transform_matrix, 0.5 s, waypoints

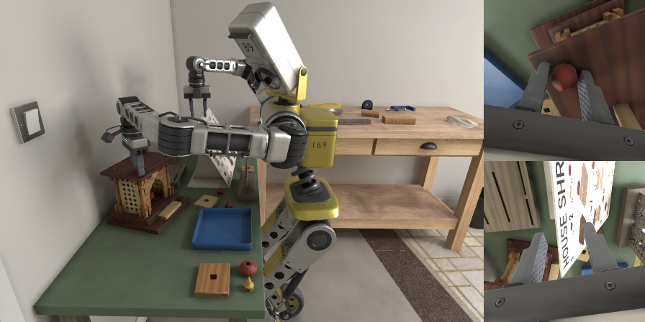R 370 -294 308, 0 0 -100, -99 -12 0, 42. L 518 91 218, 0 0 -100, 61 -79 -1, 34. Base. Camera 167 999 633, 1 -92 -39, -100 -1 0
right matrix: 0.121 -0.993 -0.005 0.370 -0.993 -0.121 0.000 -0.294 0.000 0.005 -1.000 0.308; gripper: 0.042
left matrix: 0.791 0.612 -0.004 0.518 0.612 -0.791 0.004 0.091 0.000 -0.005 -1.000 0.218; gripper: 0.034
base: 0.000 0.000 0.000

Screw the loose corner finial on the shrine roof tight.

left matrix: -0.281 0.960 -0.001 0.518 0.960 0.281 0.005 0.092 0.005 0.001 -1.000 0.218
